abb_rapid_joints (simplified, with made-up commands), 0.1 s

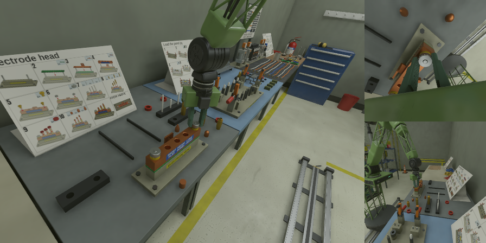R joints 10 37 118 0 25 -158, 739 -116 101, 0 0 -100, -52 -85 0, 29. Torso joints 683. Base. Camera 444 304 446, 54 -64 -55, -71 -70 12
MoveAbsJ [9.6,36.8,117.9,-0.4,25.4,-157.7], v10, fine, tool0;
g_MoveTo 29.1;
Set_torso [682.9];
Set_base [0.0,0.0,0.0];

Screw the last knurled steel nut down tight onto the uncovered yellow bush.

MoveAbsJ [9.5,36.9,117.7,-0.3,25.6,-143.6], v10, fine, tool0;
g_MoveTo 0.2;
